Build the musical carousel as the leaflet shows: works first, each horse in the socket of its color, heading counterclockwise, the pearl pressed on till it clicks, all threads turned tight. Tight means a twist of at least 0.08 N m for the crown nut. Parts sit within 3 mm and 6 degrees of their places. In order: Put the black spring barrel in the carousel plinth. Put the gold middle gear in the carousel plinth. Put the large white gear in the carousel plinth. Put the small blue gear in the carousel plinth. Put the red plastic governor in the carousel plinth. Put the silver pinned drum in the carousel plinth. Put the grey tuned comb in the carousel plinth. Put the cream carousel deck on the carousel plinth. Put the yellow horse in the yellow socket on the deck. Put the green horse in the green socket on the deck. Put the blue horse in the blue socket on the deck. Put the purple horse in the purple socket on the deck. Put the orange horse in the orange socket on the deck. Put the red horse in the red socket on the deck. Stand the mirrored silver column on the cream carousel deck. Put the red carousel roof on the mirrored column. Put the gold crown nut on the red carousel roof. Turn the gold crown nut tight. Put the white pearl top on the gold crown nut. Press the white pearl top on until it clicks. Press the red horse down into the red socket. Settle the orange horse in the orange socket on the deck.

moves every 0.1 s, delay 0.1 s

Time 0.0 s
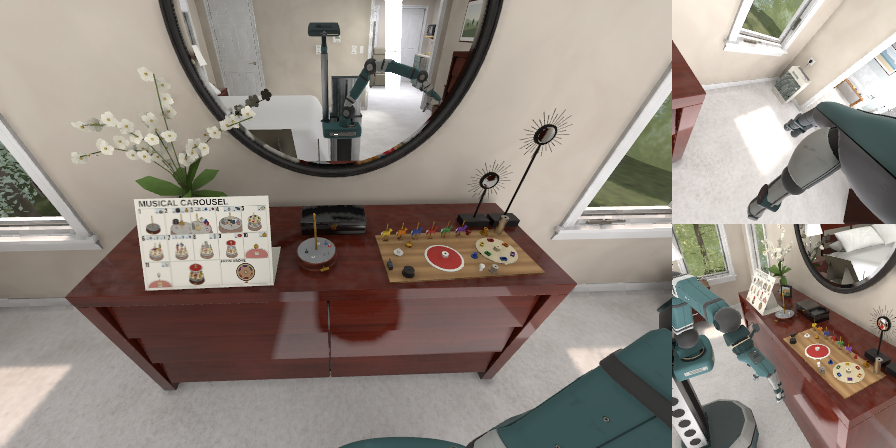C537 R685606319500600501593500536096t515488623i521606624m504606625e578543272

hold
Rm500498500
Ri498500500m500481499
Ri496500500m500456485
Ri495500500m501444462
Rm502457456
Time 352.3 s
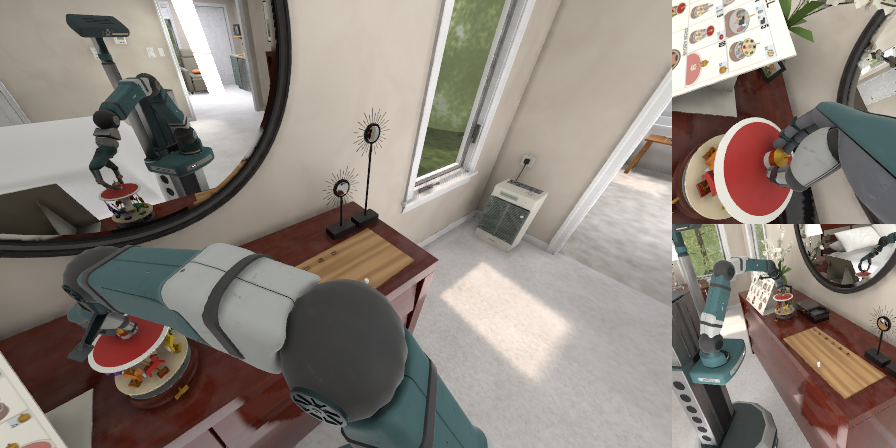C537 R392615317503599516402500517024t512527624i523564624m506568625e500546274

Rt502498500i501505501
R500498500
R500491500499502500500
R500484500497505501500
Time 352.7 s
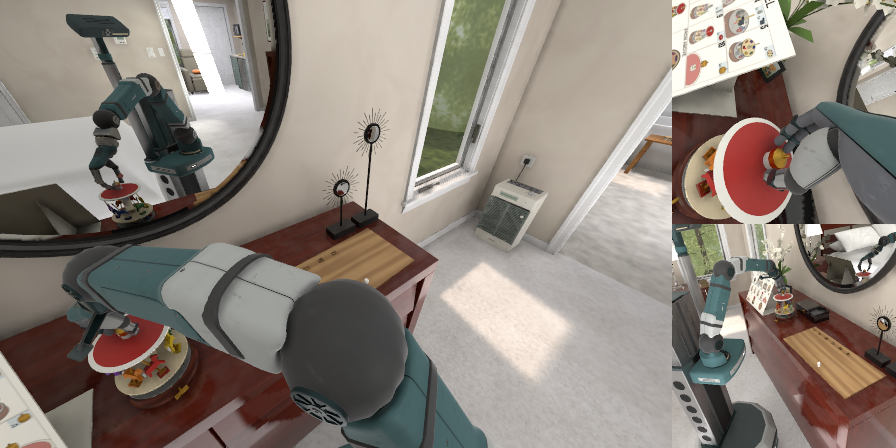C537 R392614317503599516402500518034t514522624i524571625m506572625e500546274

R500482501493510502500
R501484501490514503500
R501488502491513502500
R501492501494509502500
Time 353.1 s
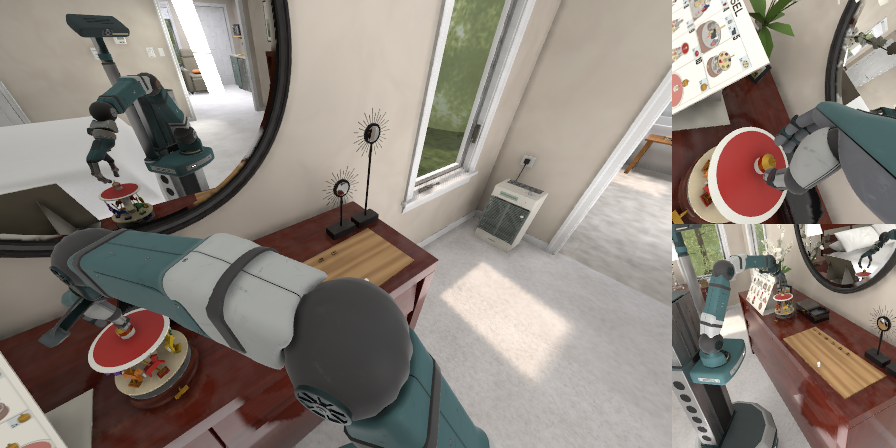C537 R392608317501600506405499531034t514522624i524571625m506572625e501546274

R500497501497504501500
hold
hold
R500500500500500500500
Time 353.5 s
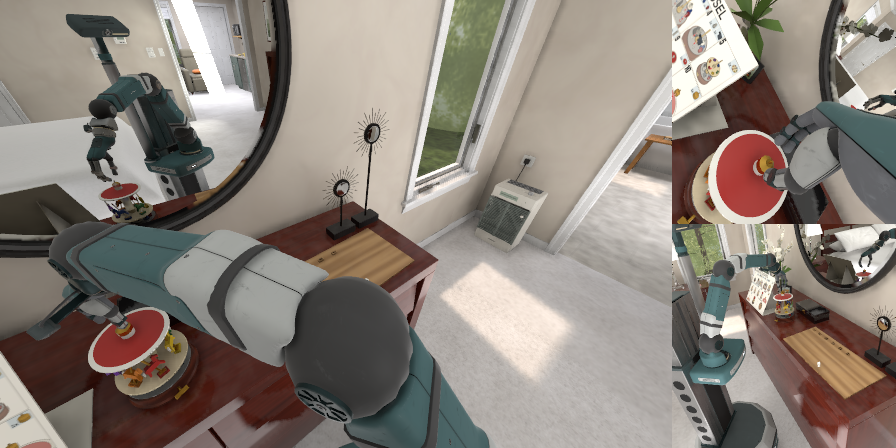C537 R392606317500600500408500539034t514522624i524571625m506572625e501546275

hold
Rt500496501i499506501m500495497
Rt500485502i497518502m499482485
Rt501475501i495524500m499472465
Rt501473499i495527497m500480461
Rt501478497i494518496m501490466
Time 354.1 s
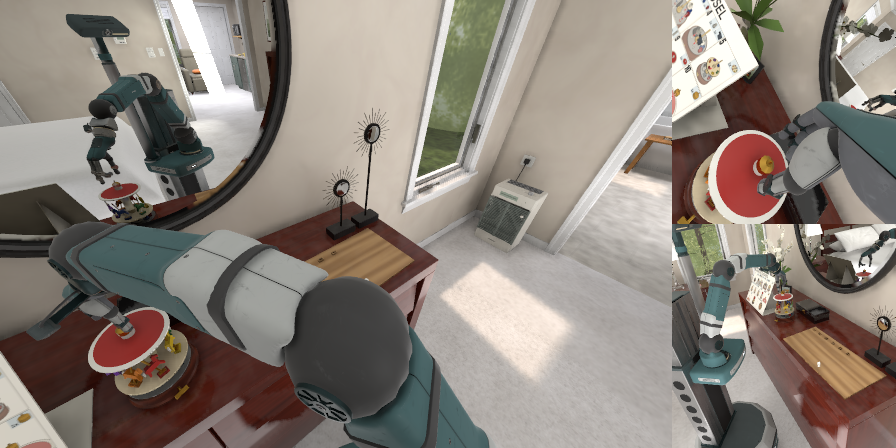C537 R392606317500600500408500539046t514510626i521587627m505553609e501546275

Rm501498485
Rm501498493
Rm500500496
hold
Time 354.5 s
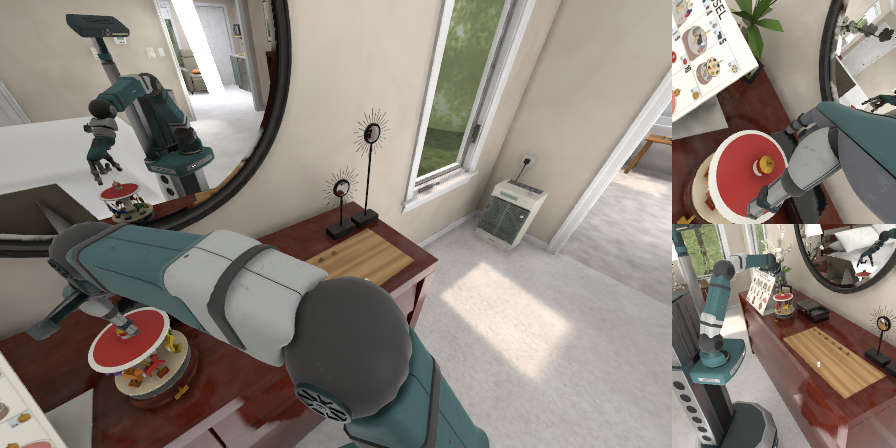C537 R392606317500600500408500539071t515488623i515605623m506543578e501546275

Rm500501498
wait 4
Rt500517501i500481502
hold
Ri500484501
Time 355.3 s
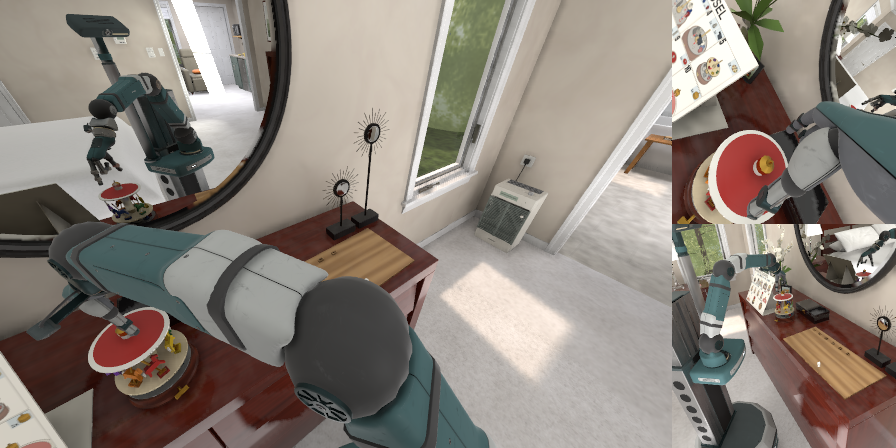C537 R392606317500600500408500539067t515491624i515602624m506544574e501546275

Rt500512500i500488500
Rt500515500i500488500
Rt500515500i500488500
Rt500511500i500495500
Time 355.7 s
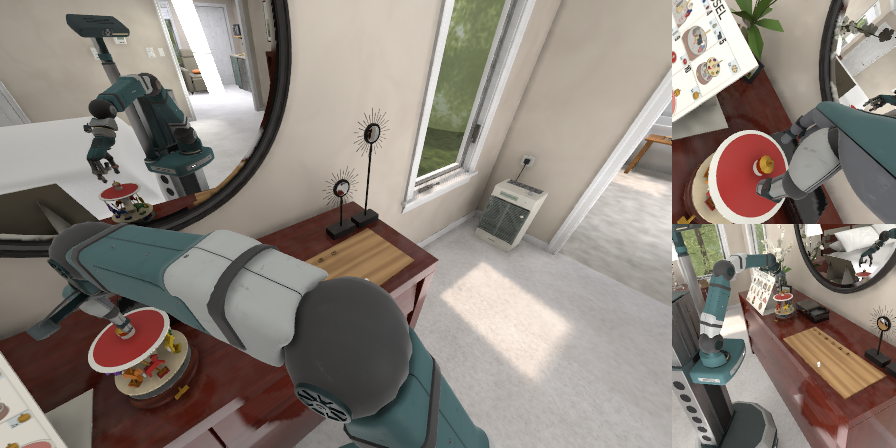C537 R392606317500600500408500539037t515510624i515580625m506544574e501546275

Rt500502500i500495500
Rt500501500
Rt500502500
Ri500497500
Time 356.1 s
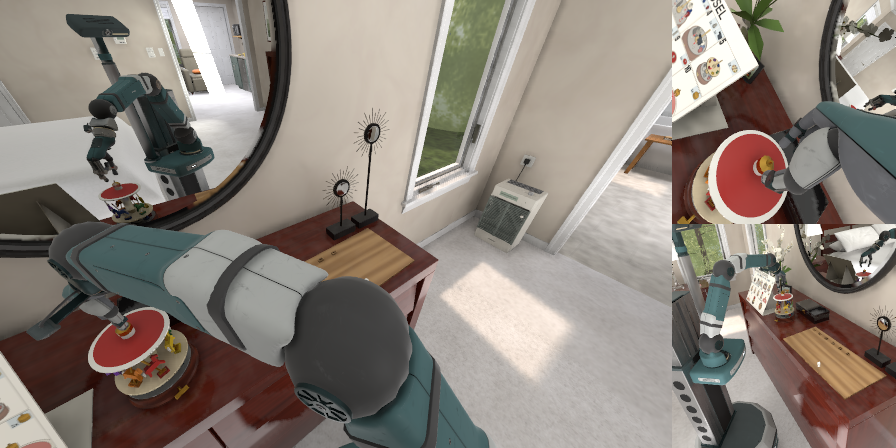C537 R392606317500600500408500539024t515519624i515573625m506544574e501546275

Rt500510498i501490498m500500498
Rt500502500i500497500m499500500
Ri500502500m500500501
Ri499505501
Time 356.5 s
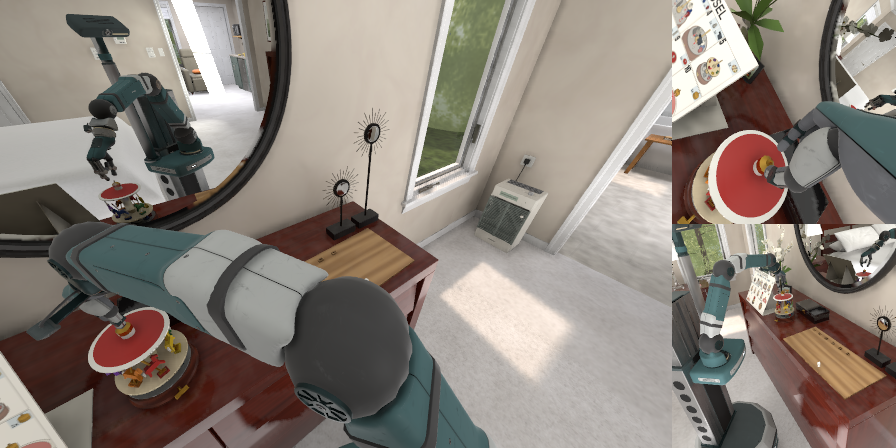C537 R392606317500600500408500539015t515525624i516567625m506544573e501546275

hold
Rt500499500
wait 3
R500502501
R500508502
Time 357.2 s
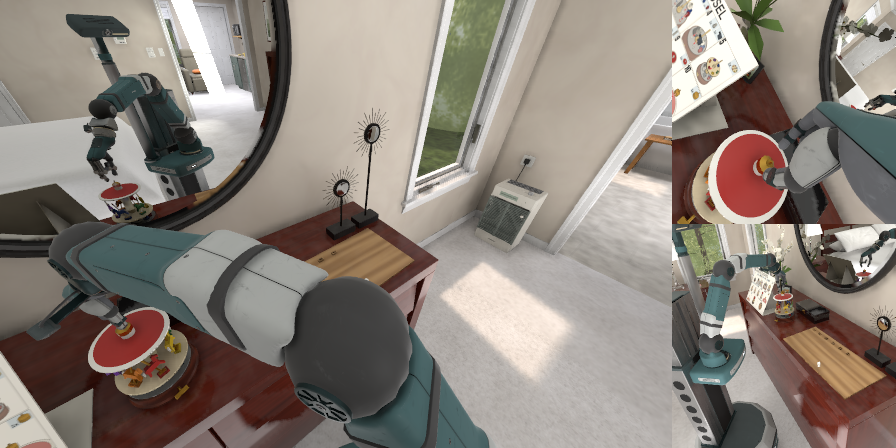C537 R392606317500600500408500539020t515523624i515571626m506544575e501546275

R500512502
R501513501
R501512500
R500511500
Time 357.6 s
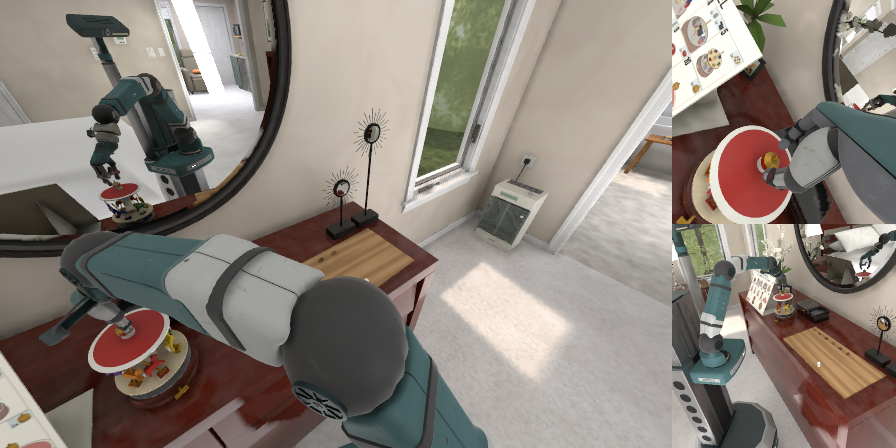C537 R392611317500600500408500539020t515523624i515571626m506544575e501546275

R500508500
hold
hold
hold
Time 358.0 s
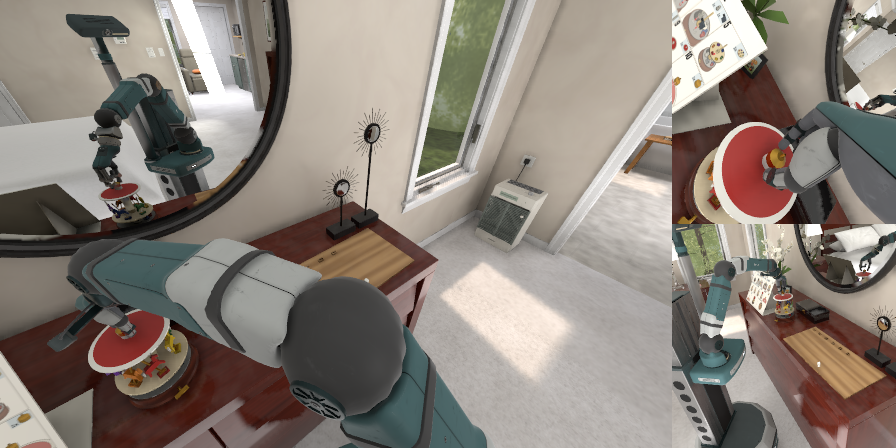C537 R392614317500600500408500539020t515523624i515571626m506544575e500547275

hold
Rt500505500i500494500
hold
Ri500494500
Rt500504500i500496500
Rt500504500i500499499
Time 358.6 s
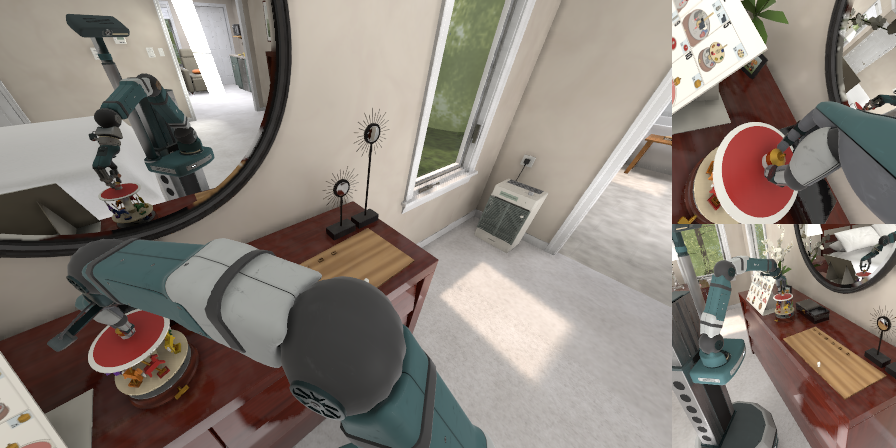C537 R392614317500600500408500539013t515527624i515566626m506544575e500547275

Rt499500500i500497499
Rt500503499i501492498m500500499
Rt500507498i501488498m500500497
Rt501508498
Rt501508498m500500497
Rt501508498i502490497m500500497
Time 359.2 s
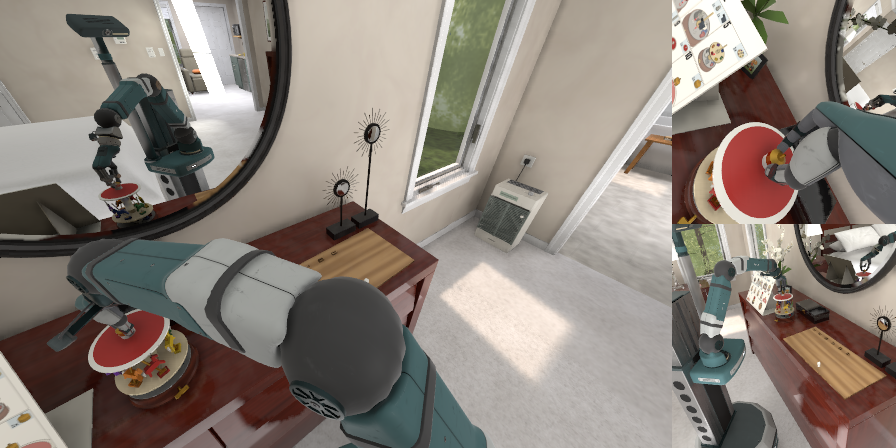C537 R392614317500600500408500539011t515528624i515564626m506544572e500547275

Rm500500497
Rm500500497
hold
Rm500500497
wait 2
Rm500500497
hold
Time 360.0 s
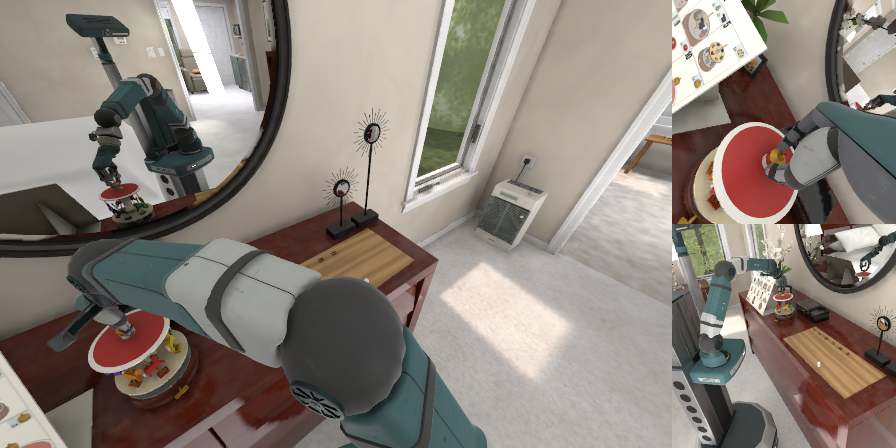C537 R392614317500600500408500539011t515529624i516564626m507544566e500547275

hold
Rm500501498
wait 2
Rt501504499i501496499m500499502
Rt500496500i500504500m500499503
Rt498495500i501504500m500499504
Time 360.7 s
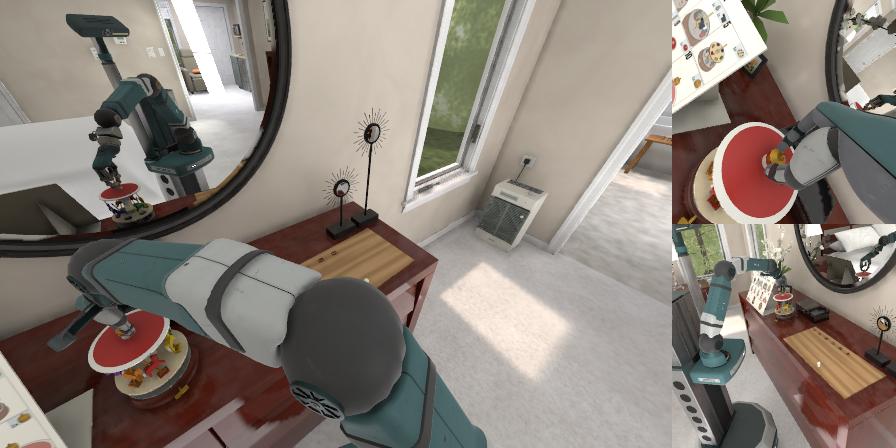C537 R392614317500600500408500539012t516528624i516565626m507544563e500547275

R500500500t493497500i507502500m500500503
Rt487502500i512498500m500500503
Rt485507500i514494500
Rt490508500i510493500
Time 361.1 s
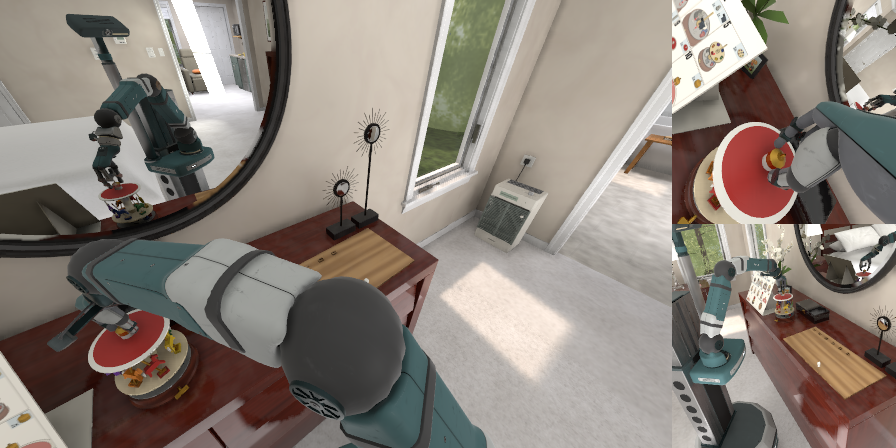C537 R392614317500600500408500539016t509525624i522568626m507544567e500547275

Rt498509500i503492499m500500501
Rt505510499i496490498m500500501
Rt508511499i493489497
Rt509507499i495493498m500500501
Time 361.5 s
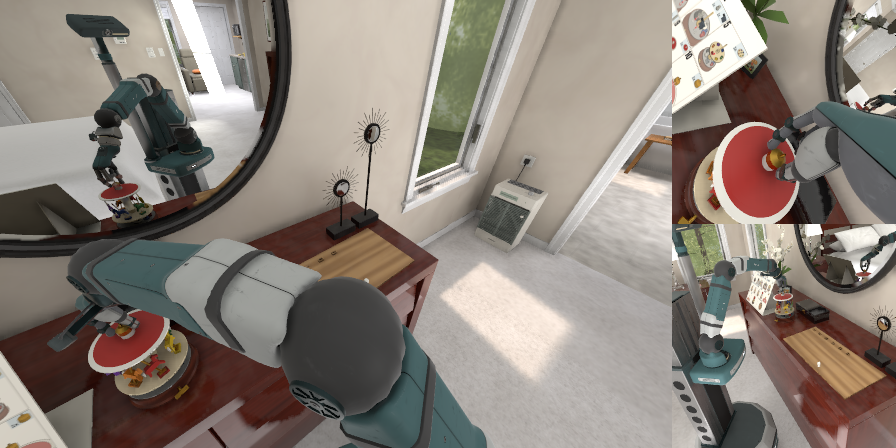C537 R392614317500600500408500539001t501535624i529558625m507544569e500547275

Ri495494498
Rt510506499i495494498
Rt511505499i494494498
Rt513506498i494494497m500500501
Rt514506498i493494497
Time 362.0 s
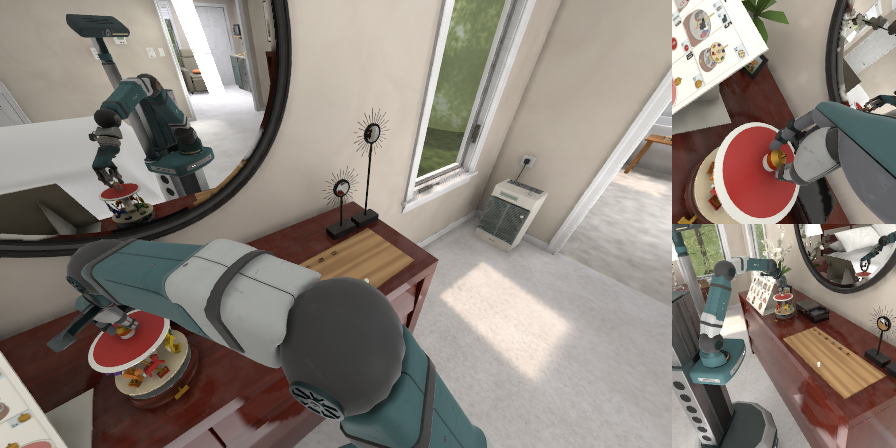C537 R392614317500600500408500539003t502533624i526559626m507544569e500547275

Rt513508497i493494497
Rt511510497
Rt507509497i497494498
Rt501506498i499496499
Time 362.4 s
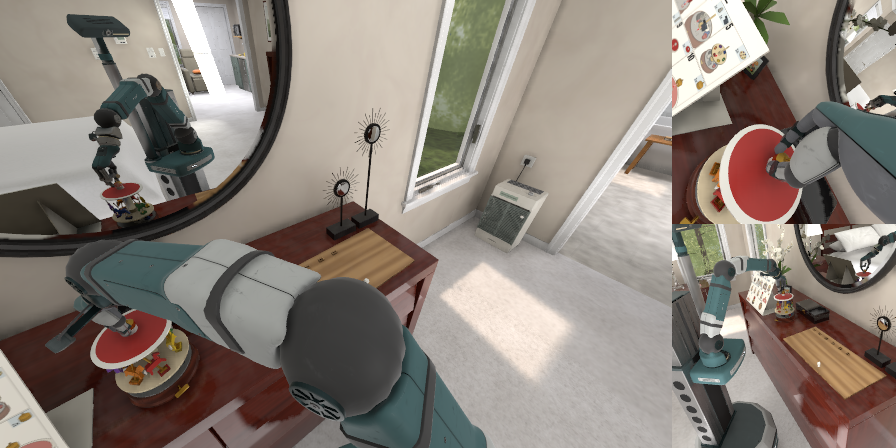C537 R392614317500600500408500539003t517533623i517559625m507544570e500547275

Rt499497500i498503500
Rt499491501i498509501
Rt499490501i498510501
Rt498493501
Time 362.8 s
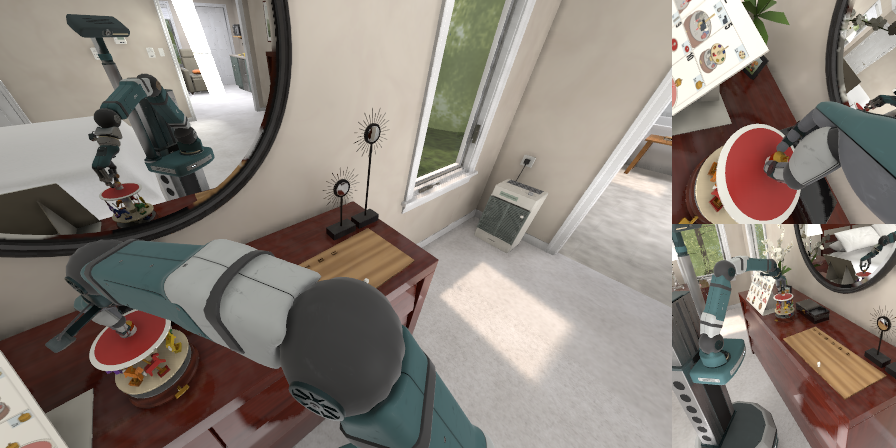C537 R392614317500600500408500539012t519528624i515566625m507544570e500547275

Rt498497500
Rt498499500i501501500
R500500500t499500500i500501500
Ri500500499m500500501
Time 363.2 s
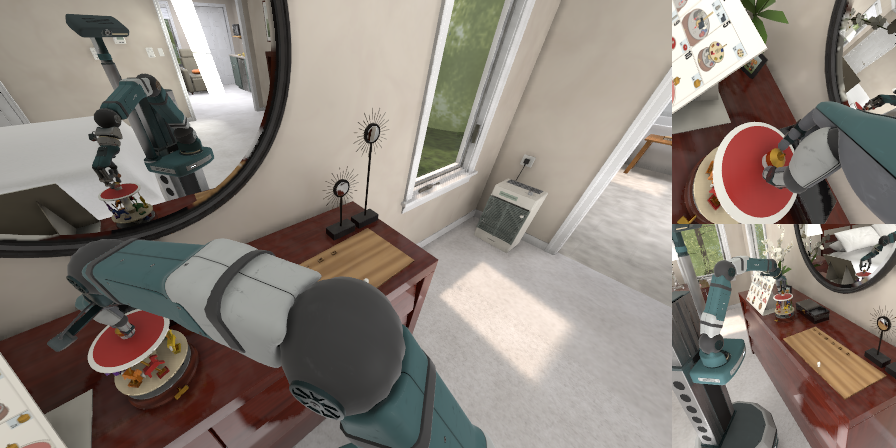C537 R392614317500600500408500539018t516524624i515569626m507544570e500547275

Rt499500501i499500500m500500502
hold
Rt499500500m500500502
Rt499499500i500501500m500500502
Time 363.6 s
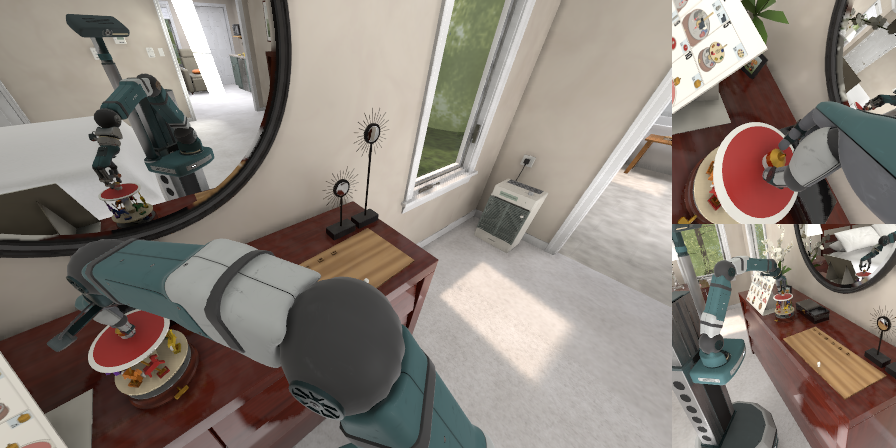C537 R392614317500600500408500539018t516524625i515570626m507544572e500547275

hold
hold
Rt500499500
R501496500
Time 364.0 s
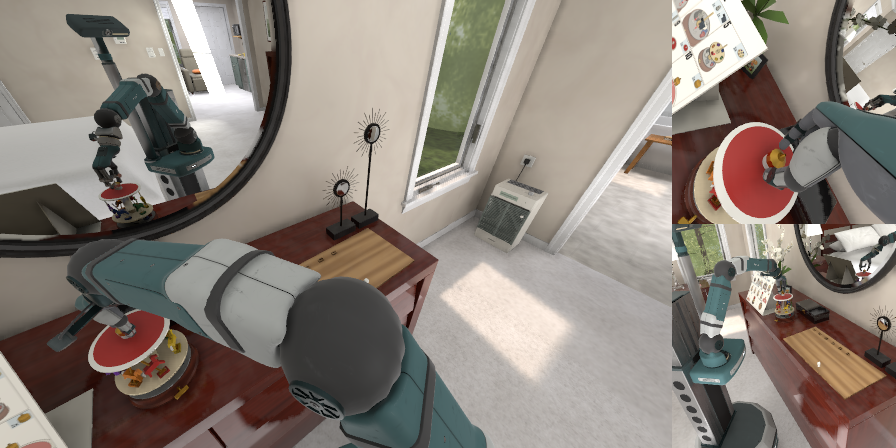C537 R392614317500600500408500539019t515523625i515571626m507544574e500547275

R501488500501498500500
R500483500504494499500
R499483499509487498500
R500486498511485497500
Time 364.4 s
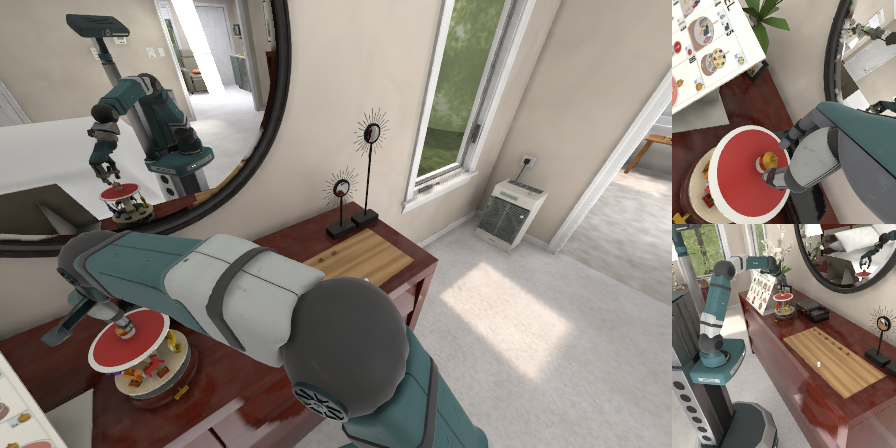C537 R392609318501600503406500535020t515522625i515571626m507544574e501546275

R500489498509487498500
R500493499506492498500
hold
hold
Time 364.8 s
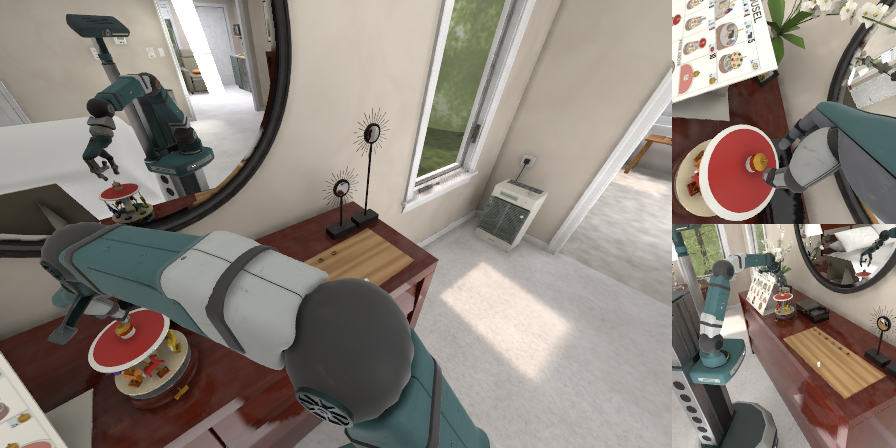C537 R392605318503599517401500517020t515522625i515571626m507544574e501546274

R500500499500500500500
Rt500497501i501504501m499500504
Rt500487502i502513502m499502519
Rt500475501i504525501m498521541
Rt500472498i504525499m499552546
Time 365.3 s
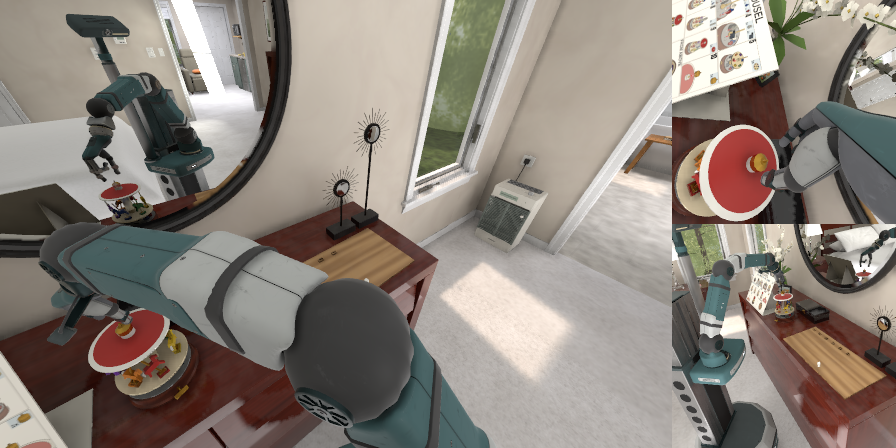C537 R392605317503599517401500516032t515515626i516580627m506543585e501546274

Rt500478496i506519497m501553531
Ri506511497m502542511
Rm502521500
Rm501510500
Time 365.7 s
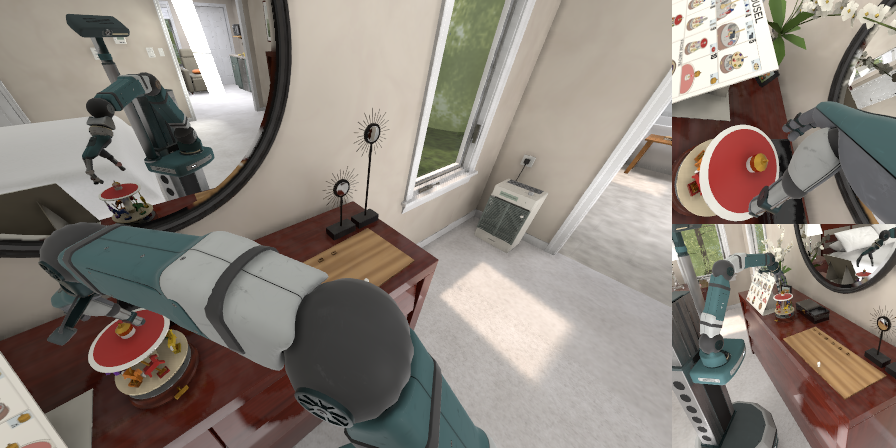C537 R392605317503599517401500516094t515490623i522602625m506596626e501546274

hold
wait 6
Rt500518502i500484501m500488500
hold
Rt500516501i500487500m500489499
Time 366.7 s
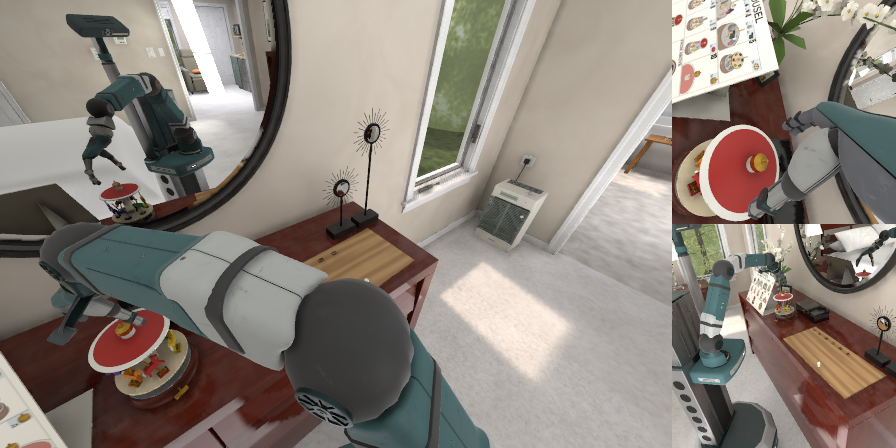C537 R392605317503599517401500516096t515491623i524602625m507604626e501546274

Rt500511500i500488500m500489500
Rt500512500i500487500m500488500
Rt500514500i500487500m500488500
Rt500512500i500489500m500488500
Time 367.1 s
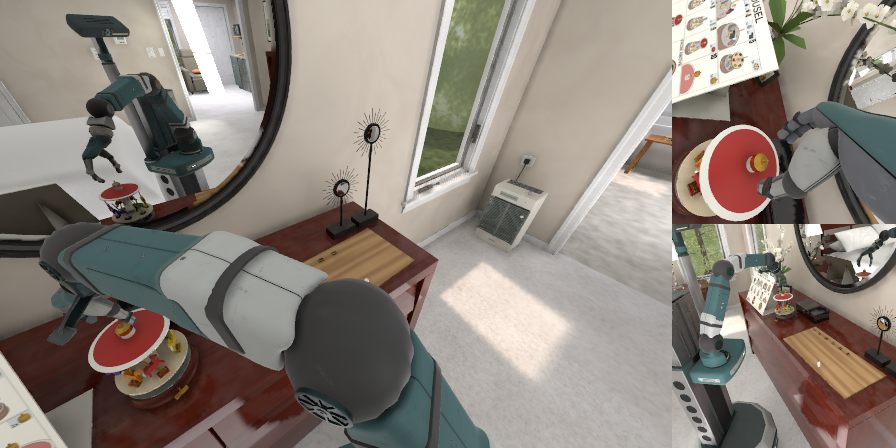C537 R392605317503599517401500516059t515511625i524582625m507588625e501546274

Rt500503500i500495500m500488500
Rt500502500i500496500m500495500
Rt500502500m500495500
Ri500498500m500499500
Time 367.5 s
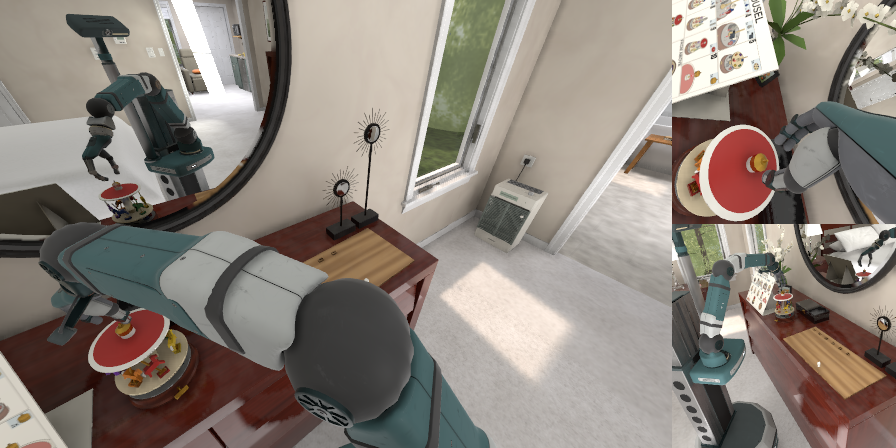C537 R392605317503599517401500516039t515520625i524573625m507574625e501546274

Rt501510498i499495499m500495499
Rt501504500i500498500m500498500
Rt500499500i500501500
hold
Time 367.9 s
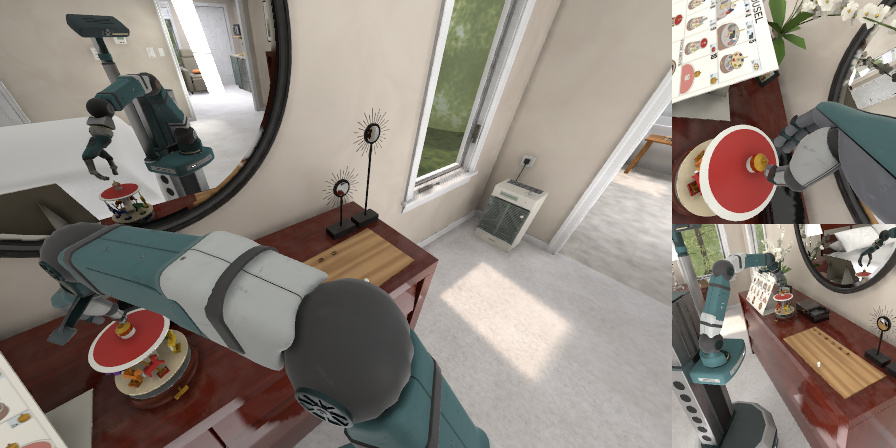C537 R392605317503599517401500516028t516527624i524569625m507571625e501546274

hold
hold
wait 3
R501504500
R501511500
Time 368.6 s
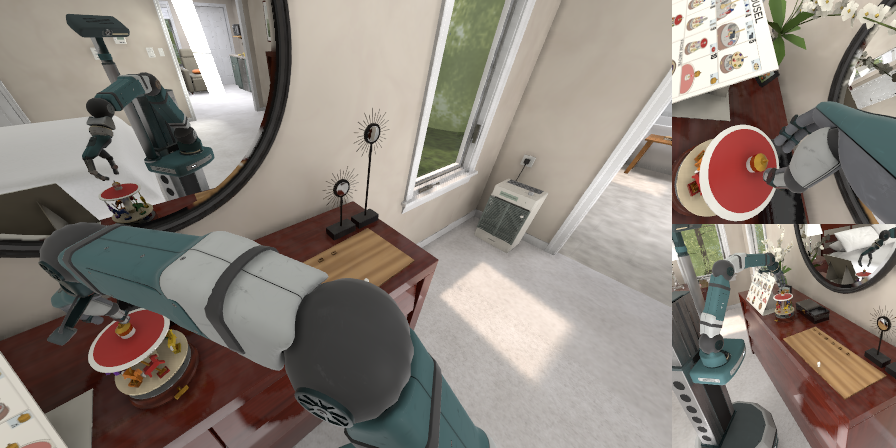C537 R392605317503599517401500516034t515523624i524571625m507571625e501546274

R500515500
R500516500
R500515500
R500513500
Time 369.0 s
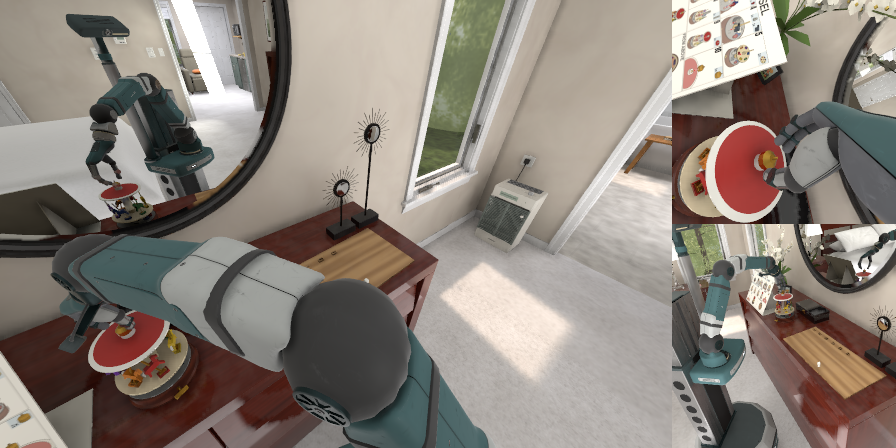C537 R392611317503599517401500516034t515523624i524571625m507571625e501546274

R501510500
hold
hold
hold
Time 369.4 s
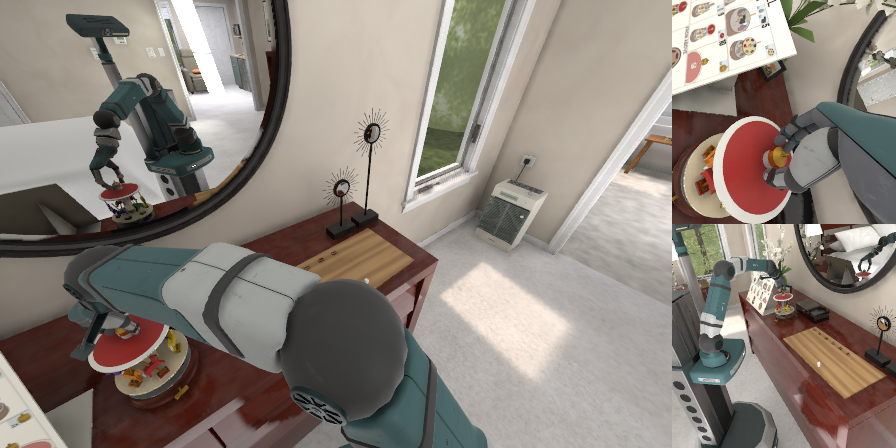C537 R392615317503599517401500516034t515523624i524571625m507571625e500546274

Rt500505500i500496500m500495500
hold
Ri500496500m500495500
Rt500504500i500496500m500495500
Rt500504500i500496500m500495500
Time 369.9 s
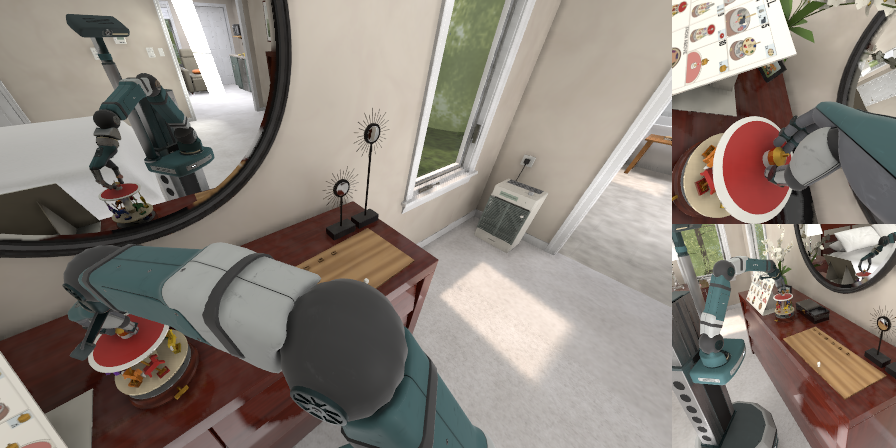C537 R392615317503599517401500516024t515527624i524567625m507566625e500546274

Rt500504500i500496500m500499500
R500500499t500500499i499500500m500499499
Rt501509498i499496499m499494498
Rt502518494i499492497m499489496
Rt502522493i499490497m499488496
Rm500489495
Rt501517495i499493498m500491496
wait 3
R500500500500501500500
R500500501496505501500
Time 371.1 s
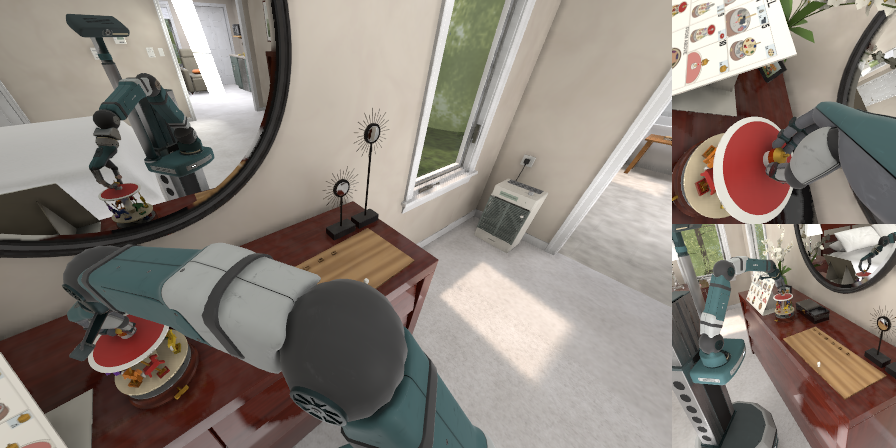C537 R392615317503599517401500516018t515530624i524563625m506563625e500546274

R500499502493510502500
R500499502491513502500
R501500502490514503500t503519494i498493498m500490496
R501500503490515504500t504521493i498492498m499488496
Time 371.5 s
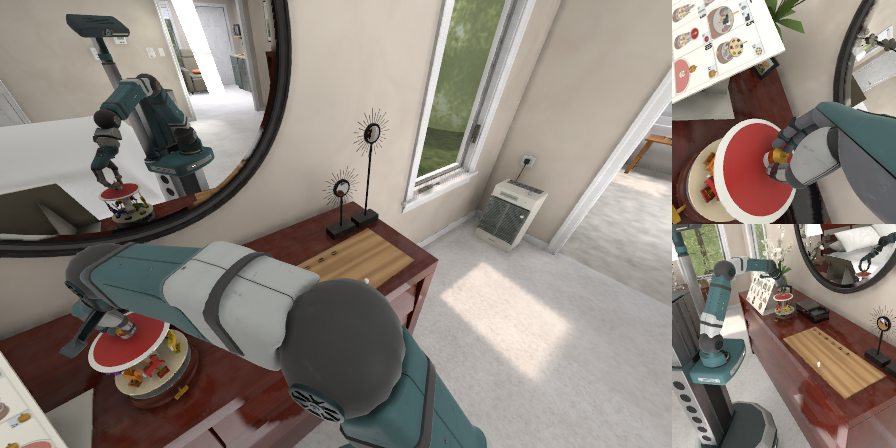C537 R392615317502600507404500529018t513530624i524563625m506564625e500547275

R501500503491515504500t506524491i498491497m499487495
R501500503491514504500t507525491i498490497m499486494
R502500502492513504500
R502500502493511504500
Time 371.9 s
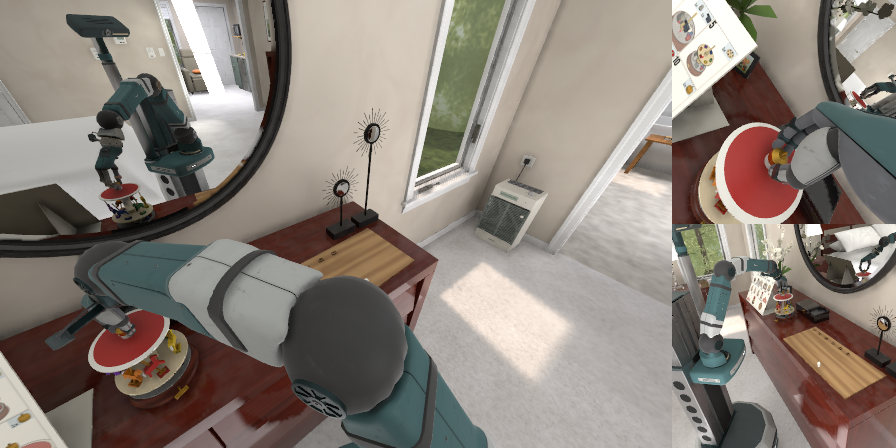C537 R392615317496600493413500549017t511531624i524562625m506563625e501547275

R502500502494509504500
R501500502497506503500t511524491
hold
hold
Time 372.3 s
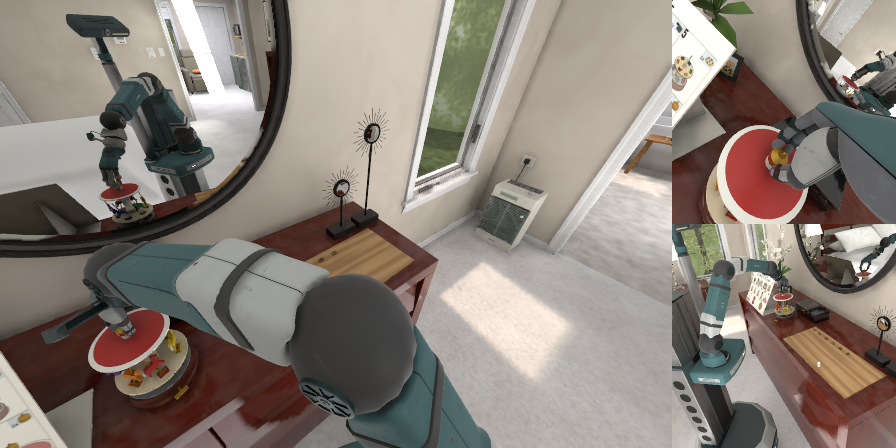C537 R392615318489598486420500560017t509531623i524562625m507564625e502546275

hold
Rt513524491i498490496
hold
R501500502
hold
Rt514524491i497489496
R500500502
hold
R500500502502497498500t507513496i499494498m499493497
R499500501506490496500t499501500i501500500m500501500
